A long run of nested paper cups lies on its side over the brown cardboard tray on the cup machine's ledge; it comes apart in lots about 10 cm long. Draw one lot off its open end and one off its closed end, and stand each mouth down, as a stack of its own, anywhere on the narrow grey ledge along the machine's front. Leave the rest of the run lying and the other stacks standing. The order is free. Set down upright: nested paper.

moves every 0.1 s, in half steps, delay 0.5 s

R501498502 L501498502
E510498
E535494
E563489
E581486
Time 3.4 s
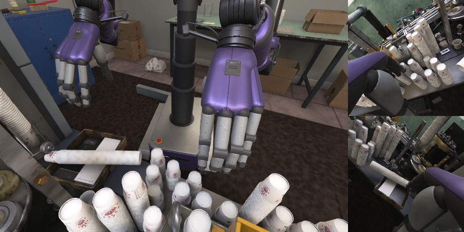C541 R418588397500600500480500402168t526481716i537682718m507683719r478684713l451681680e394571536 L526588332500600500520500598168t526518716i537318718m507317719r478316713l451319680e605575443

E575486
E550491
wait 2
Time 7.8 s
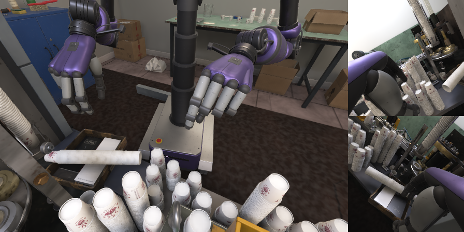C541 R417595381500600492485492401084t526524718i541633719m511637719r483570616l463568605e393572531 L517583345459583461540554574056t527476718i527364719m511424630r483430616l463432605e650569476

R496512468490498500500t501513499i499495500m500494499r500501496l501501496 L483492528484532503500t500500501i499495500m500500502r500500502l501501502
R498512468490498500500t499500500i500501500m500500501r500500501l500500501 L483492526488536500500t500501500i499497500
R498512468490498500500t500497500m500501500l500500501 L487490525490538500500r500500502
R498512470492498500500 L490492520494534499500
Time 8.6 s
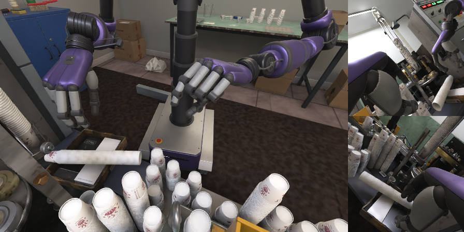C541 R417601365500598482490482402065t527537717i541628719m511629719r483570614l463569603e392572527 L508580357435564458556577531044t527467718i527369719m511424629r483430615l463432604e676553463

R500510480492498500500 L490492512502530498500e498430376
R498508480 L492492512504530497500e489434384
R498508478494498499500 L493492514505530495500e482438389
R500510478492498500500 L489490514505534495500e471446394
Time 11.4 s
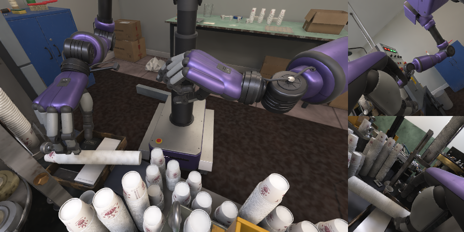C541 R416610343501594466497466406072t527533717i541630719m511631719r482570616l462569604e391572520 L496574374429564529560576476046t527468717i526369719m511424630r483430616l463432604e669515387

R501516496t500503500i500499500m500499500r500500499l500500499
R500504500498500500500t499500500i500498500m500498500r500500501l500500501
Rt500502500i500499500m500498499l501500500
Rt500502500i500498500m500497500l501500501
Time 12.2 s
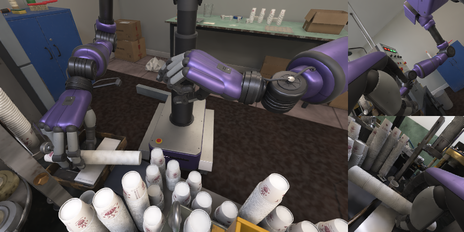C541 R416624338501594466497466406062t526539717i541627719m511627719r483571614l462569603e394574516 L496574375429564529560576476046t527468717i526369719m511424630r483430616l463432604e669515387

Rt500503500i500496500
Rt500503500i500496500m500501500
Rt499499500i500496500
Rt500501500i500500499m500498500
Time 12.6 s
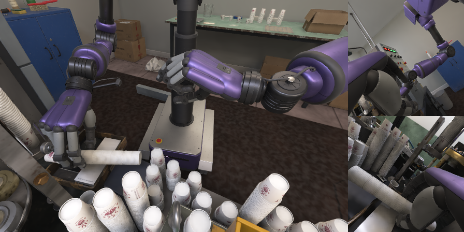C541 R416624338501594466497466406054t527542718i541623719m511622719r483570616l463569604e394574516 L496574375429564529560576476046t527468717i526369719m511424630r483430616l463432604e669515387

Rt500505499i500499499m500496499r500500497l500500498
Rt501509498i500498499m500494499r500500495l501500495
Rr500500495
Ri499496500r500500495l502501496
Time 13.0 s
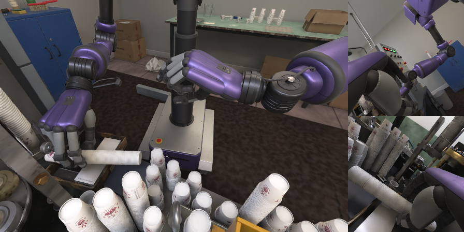C541 R416624338501594466497466406049t527545718i541619719m511620719r483570616l463569604e394574516 L496574375429564529560576476046t527468717i526369719m511424630r483430616l463432604e669515387

R501496506492500500500r500501495l501501496
R502494508482500500500r500501495l501501496
R502492510471500500500t500507499r499501495l500501496
R500490510465502501500r499501495l500501496
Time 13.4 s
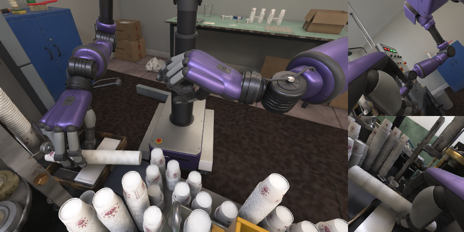C541 R416624338501594466497466406047t527546717i542619719m511619719r483570612l463569601e394574516 L496574375429564529560576476046t527468717i526369719m511424630r483430616l463432604e669515387

R500492512462502502500
R502492512460502502500r500501495l500501496
R502492512460502502500
R502490512464502501500i500497499r500502497l500501497
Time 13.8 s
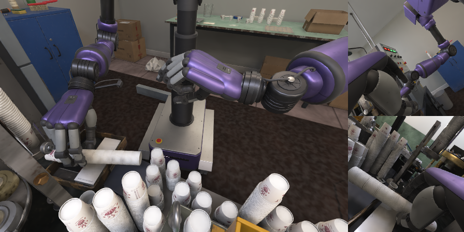C541 R416623338502591458497458409046t527546717i541618719m511618719r483571606l463570596e396574520 L496574375429564529560577476046t527468717i526369719m511424630r483430616l463432604e669515387

R512478518469494498500
R523462526475484495500r499503499l500501499
R537458544482474493500
R554460557488466492500
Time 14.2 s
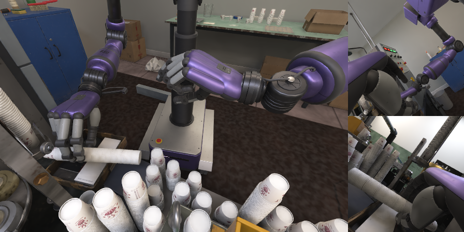C541 R416620338501575434497434425046t527546717i541618719m511618719r483571600l462572591e407574532 L496574375429564529560576476046t527468717i526369719m511424630r483430616l463432604e669515387

R563464563490462492500
R568468566490462490500
R570474568490462490500
R572474567488460492500
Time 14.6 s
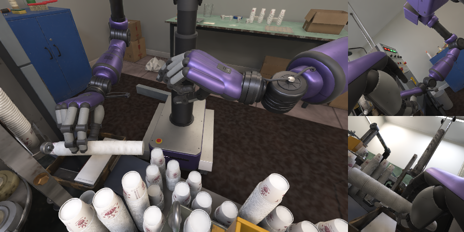C541 R420614342507559419501419441046t526546717i541618719m511618719r483574598l461573589e411573538 L496574375429564529560577476046t527468717i526369719m511424630r483430616l463432604e669515387

R572474567488458492500
R572476567490458490500e419476449
R572476567490460490500e432480444
R574476565490460492500e439484437
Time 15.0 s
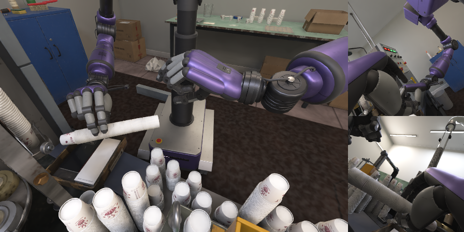C541 R435606356530551419511414450046t526546717i541618719m511618719r482574598l461573589e388566544 L496574375429564529560577476046t527468717i526369719m511424630r483430616l463432604e669515387

R574474563490458492500e446486431
R572474563490458492500e455492425
R571472561490458492500
R571472561490460492500
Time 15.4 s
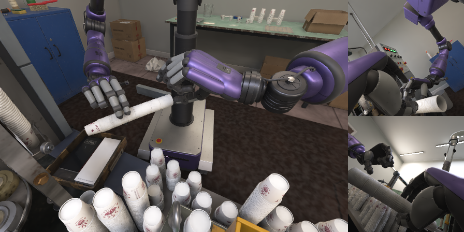C541 R452600370553542426518409462046t526546717i541618719m511618719r482574598l461573589e372560542 L496574375429564529560576476046t527468717i526369719m511424630r483430616l463432604e669515387

R569470558491460494500
R563472553491462494500
R549476541493470495500
R536484529495478497500
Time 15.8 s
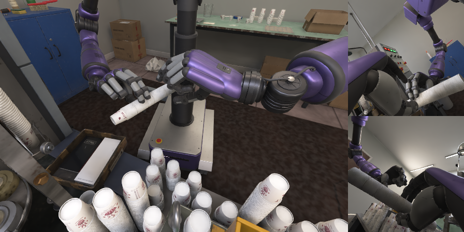C541 R469595384573533440522406475046t526546717i541618719m511618719r482574598l461573589e363557534 L496574375429564529560576476046t527468717i526369719m511424630r483430616l463432604e669515387

R520490517498486498500
hold
hold
hold
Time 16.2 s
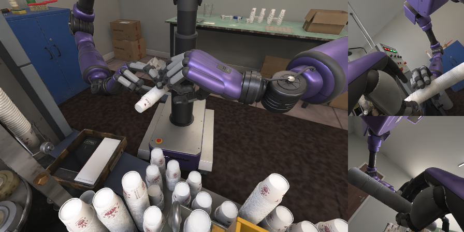C541 R484588397587525457522403488046t526546717i541618719m511618719r482574598l461573589e359556523 L496574375429564529560576476046t527468717i526369719m511424630r483430616l463432604e669515387

hold
hold
L485510509t500495500
L473522516500502500500t500492500i500504500m500500497r500500497l500499497
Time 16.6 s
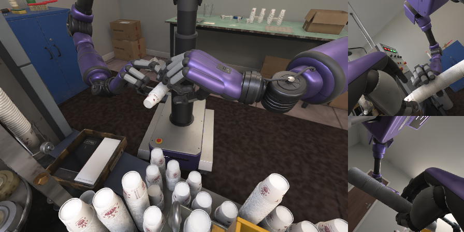C541 R487587400590523463522403492046t526546717i541618719m511618719r482574598l461573589e358557518 L496574375429564529560576476046t527468717i526369719m511424630r483430616l463432604e669515387

L463532522t500496500i500500501m500500501r499500500l500499500
L461532520500502500500t500496500i500503500m500500498r500500498l500500499
L463530520t500503500i500501500m500500502r500500502l500500502
L469526516t500498500i500505500
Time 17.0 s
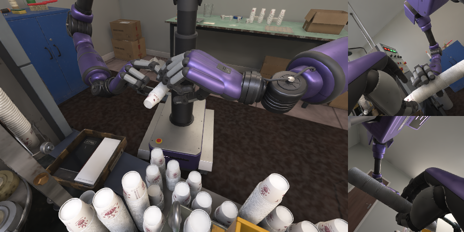C541 R487587400590523464522403492046t526546717i541618719m511618719r482574598l461573589e358557518 L496574375429564529560576476046t527468717i526369719m511424630r483430616l463432604e669515387

L474522513i500505500l501500501
L480518512
L489510508t500495500m500500499r500500498l501500499
Rt502508499m500496499r500501499 Lt500499500m500500501r499500500l501500500
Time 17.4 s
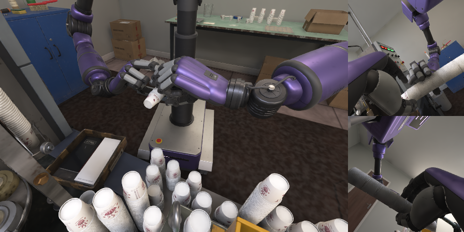C541 R487587400590523464522403492046t526546717i541618719m511618719r482574598l461573589e358557518 L488581378430564531559577475039t527462717i526370719m511424628r483430614l462431603e662520386

Lr499500500
Lt500495500i500504500r500500501l500500501
L500498502i500505500
hold
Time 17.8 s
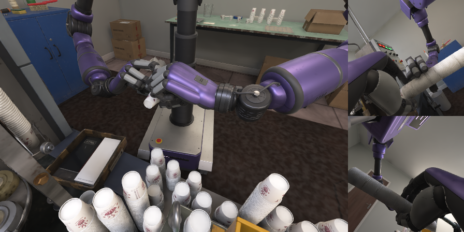C541 R487587400590523464522403492046t526546717i541618719m511618719r482574598l461573589e358557518 L483586381430564531559577475035t527461718i527375719m511424630r483430616l463431604e656525385

Lt500501500i500505500
Li500505500
Lt500499500i500501500m500499500
Lt500493499i500502499m500499497r500500497l501500498
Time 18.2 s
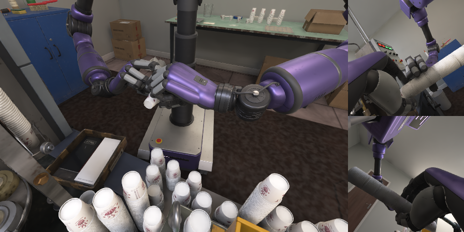C541 R487587400590523464522403492046t527546718i541618719m511618719r483575598l461573589e358557518 L483586381430564530559577475030t527457718i527377719m511424630r482430616l463432604e656525386

Lt500492499i500502499m500501494r500500495l501499495
Li500504499m500501494r500500495
L498498498m500500494r500500495l501499496
L497498496m500500494r500499495l501499496
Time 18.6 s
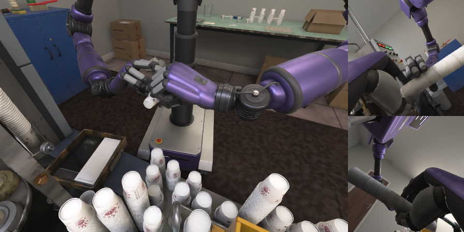C541 R487587400590523464522403492046t527546718i541618719m511618719r483575598l461573589e358557518 L483586381429564530559577475028t527457718i527381720m511424630r483430616l462432605e656525386

R500498502502500500500 L496498493m500500494r500499495l501499496
L496498491m500500495r500499495l500499496
Lm500499496r499499496l500499496
hold
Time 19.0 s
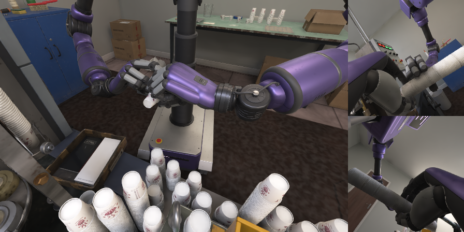C541 R487587400590523464522403492046t527546718i541618719m511618719r483575598l461573589e358557518 L483586381430564530559577475025t526454718i527380719m511425624r483430611l463431600e657525386

Lm500499498r499498498
hold
hold
L493498487
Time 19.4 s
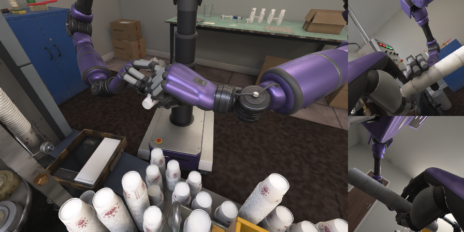C541 R487587400590523464522403491046t527546718i541618719m511618719r483575598l461573589e358557518 L482586379429564530559577475025t527454718i527380719m512424617r483429605l463429595e655525385

L489498474
L485498466
L485498464
L485498464
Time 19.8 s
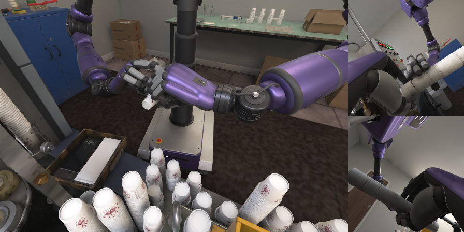C541 R487587400590523464522403491046t527546718i541618719m511618719r483575598l461573589e358557518 L482586379430564530559577475026t527454718i527380719m512423615r482428603l462428593e655525385

L485498466
L486498468
L489496476
L494498489
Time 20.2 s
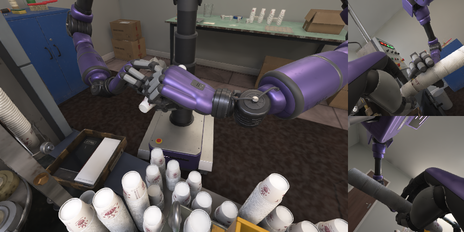C541 R487587400590523464522403491046t526546718i541618719m511618719r483575598l461573589e358557518 L479586374429564530559577475026t527454718i527380719m512423615r482428603l462428593e652525383

hold
hold
hold
hold
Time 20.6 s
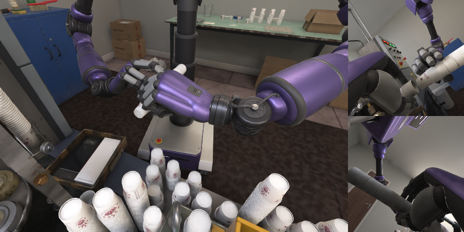C541 R487587400590523464522403491046t527546718i541618719m511618719r483575598l461573589e358557518 L476586366429564531559577475026t527454718i527380719m512423615r482428603l462428593e646525380

hold
hold
hold
L501500504
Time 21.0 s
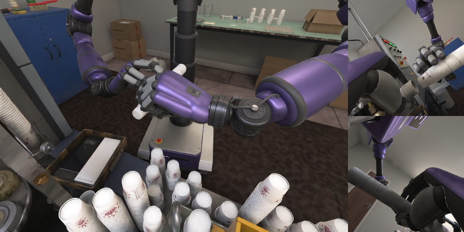C541 R487587400590523464522403491046t527546718i541618719m511618719r483575598l461573589e358557518 L476586365430564530559577475026t527454718i527380719m512423615r482428603l462428593e645524379

hold
hold
hold
L518496486493498497500
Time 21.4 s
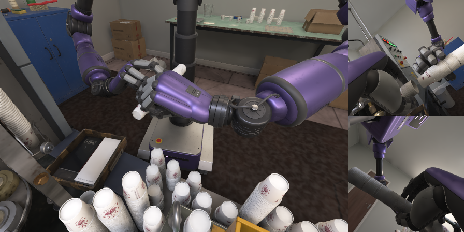C541 R487587400590523464522403491046t527546718i541618719m511618719r483575598l461573589e358557518 L476586365430564530559577475026t527454718i527380719m512423615r482428603l462428593e645524379

R498500498 L539496472489496496500
R485506487502508502500 L565496459483492495500
R472516471505518503500 L579502456476492494500
R453524456509526504500 L588502452471492496500
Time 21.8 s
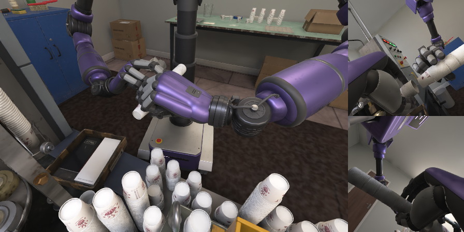C541 R487587400590523464522403491046t527546718i541618719m511618719r483575598l461573589e358557518 L476586365429564530559577475026t527454718i527380719m512423615r482428603l462428593e646525379

R442530442511532506500 L591504453469492496500
R434532436512536508500 L593506455469492498500
R432532434512538508500 L591508457469494498500
R428530435512540508500 L584512463471494498500
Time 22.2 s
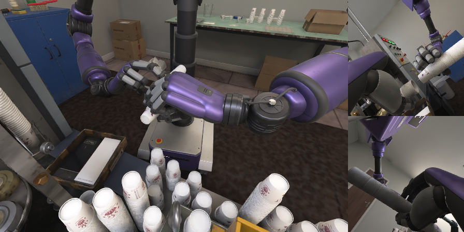C541 R485588397589525461522403489046t527546718i541618719m511618719r483575598l461573589e358557519 L486587358431569520563572470026t526454718i527380719m512423615r482428603l462428593e653520380

R426528435511540506500 L573514467473494499500
R424524437511540506500 L568514470473496499500
R424522437512538508500 L566514471473496499500
R421520440512538508500 L562516473473494499500
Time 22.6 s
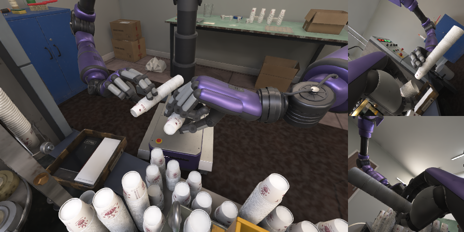C541 R472595384577532445522406476046t527546718i541618719m511618719r483575598l461573589e359557526 L505588346432573498567562459026t526454718i527380719m512423615r482428603l462428593e670513386

R419518441510538508500 L558518476473494499500
R415516443510538508500 L557520477472496502500
R415512443510538508500 L554520475472496502500
R414514446510538508500 L551524478474494501500
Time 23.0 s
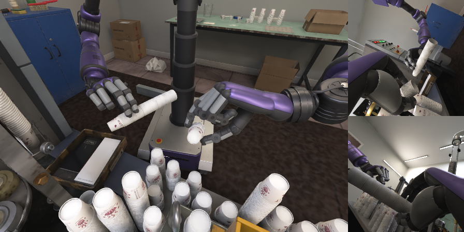C541 R455602368559541431518409462046t527546718i541618719m511618719r483575598l461573589e365559533 L521591337433571480570551449026t526454718i527380719m512423615r482428603l462428593e682510395

R414516448510538508500 L547526479474494501500
R413520450510538508500 L541528482472494503500
R417524453510538508500 L537530482472494503500
R436530464516532507500 L532534486472494503500
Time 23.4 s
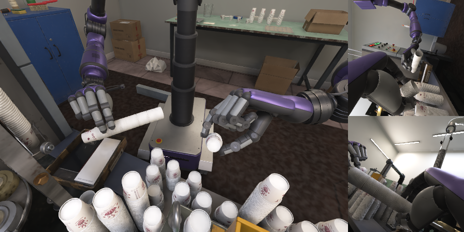C541 R436607355539550423512414450046t527546718i541618719m511618719r483575598l461573589e374562538 L534594330433565463571540442026t526454718i527380719m512423615r482428603l462428593e689510403

R460532475524524507500t500508498i500498500m499496498 L527534484472494503500
R480524483530514506500 L520538488472492503500
R494512491533506504500 L516540489473492505500e472556526
R498504492537502501500 L511544492473492505500e465562527
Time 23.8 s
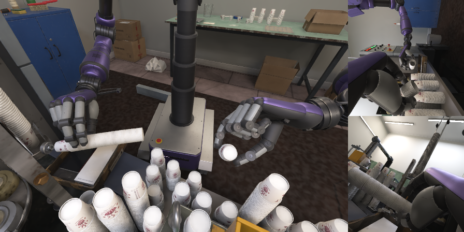C541 R416612343517558421503419441046t527546718i541618719m511618719r483575598l461573589e388568538 L543599325434554449573530438026t526454718i527380719m512423615r482428603l462428593e693513412

R500504492539500500500 L504544491473492505500
R500506492537500501500e421482420 L497550495473492505500
R499508494533498500500e426482417 L491552496473492505500
R499504496526498499500e442484424 L485554499473492507500
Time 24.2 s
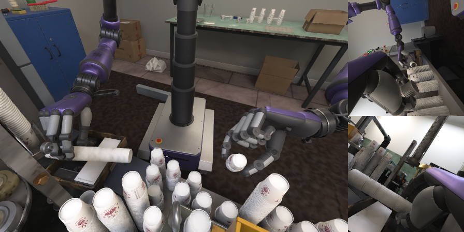C541 R408620338505573432497432427046t527546717i542619719m511618719r483575598l461573589e397572534 L549606320434540437574519435026t526454718i527380719m512423615r482428603l462428593e693522421

R500502498518498498500t500505499m500497500 L481554498475490507500
R500500500508498500500t500502500i500499500m500499500 L479550498477490507500
Rt500499500i500501500m500501500 L478544500480492504500
Rt500498500i500502500m500502499 L480536502484492503500
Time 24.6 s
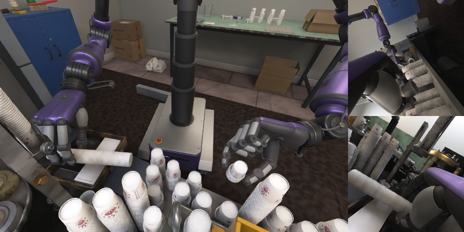C541 R408623338504589455496455411046t527546717i542619719m511618719r483575598l461573589e384569524 L550615317435523428575510435026t526454718i527380719m512423615r482428603l462428593e687534429

R500498502t500497500i500504500m500503500 L484526501490494502500
Rt500496500i500505500m500504500 L490514502496496499500
R502496502t500492500i500507500m500507500r500497507l501497506 Lt499495499r500499499
R510482508t499493500m500507500r500498506l501498505
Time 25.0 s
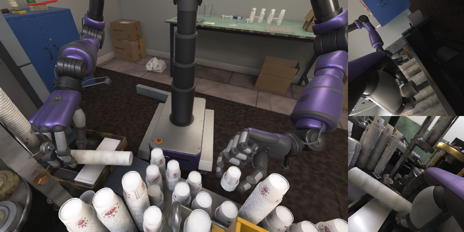C541 R408624338505594466497466406047t527545718i542619719m511619719r483575598l461573589e376567515 L547625316437504423578503437026t526454718i527380719m512423615r482428603l462428593e673549436

R523470512r500497512l501497510
R547470511500500502500l501499506
R573480506501500504500i500501500r500500506l501500506 L500498502
R593488504501502506500r500500504l501500503
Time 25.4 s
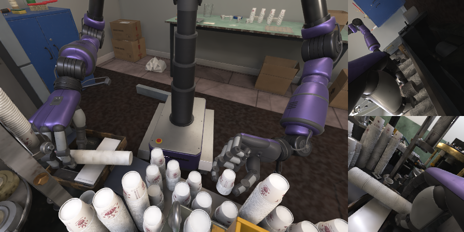C541 R408624338505594466497466406055t527542718i542624719m511622719r483575598l461573589e376567515 L545630316439497421579500439026t526454718i527380719m512423615r482428602l462428593e664556438

R596490503r500500504l501500503
R582490502499500504500l500499503
R555492501r500499502l500499502
R529498502l501499502
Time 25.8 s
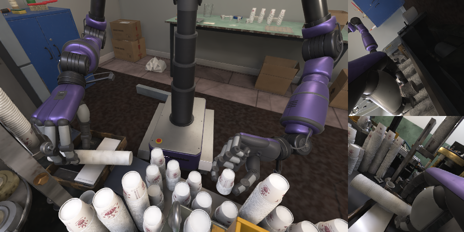C541 R414619340505594465497466406066t526536718i542628719m511628719r483571610l462569599e379568516 L545630316439499421579499439026t525454718i527380719m512423615r483427602l462429593e665556438

Rr500499501
hold
hold
R500498500500500500500
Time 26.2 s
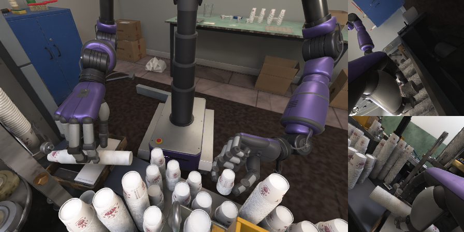C541 R432617340501594465497465406067t526536718i542629720m511628719r483571614l462569603e396574515 L545630316439499421579499439026t525454718i527380719m512423615r483427602l462429593e665556438

R500500500 L498498498
R501512496500502500500 L487504484
R500524492500504500500t500504500i500495500m500497500 L476510470
R502528489t500505500m500496500 L470512461
